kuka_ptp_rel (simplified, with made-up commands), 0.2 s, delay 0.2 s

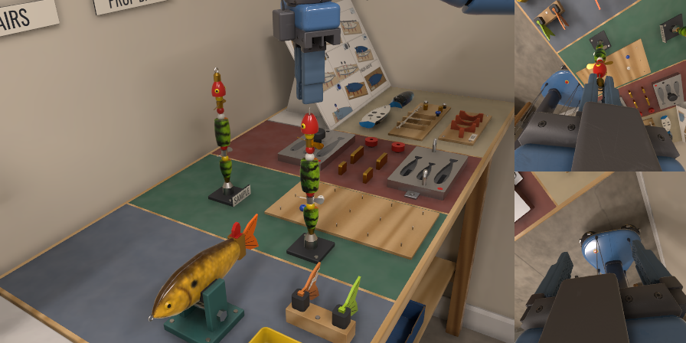R joints -31 23 88 0 -110 31, 496 32 122, 0 0 -100, 0 -100 0, 94. L joints 40 55 57 0 -112 29, 560 619 272, 0 0 -100, 94 -35 0, 12. Torso joints 787. Base. Camera 66 1063 489, 73 -51 -46, -60 -80 -6

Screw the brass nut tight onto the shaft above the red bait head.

R: PTP_REL {A1 0.03, A2 -0.05, A3 0.07, A4 0.01, A5 -0.01, A6 -0.03}
L: PTP_REL {A1 0.05, A2 -0.38, A3 0.07, A4 -0.01, A5 0.33, A6 -0.06}
L: GRIP(7.5)
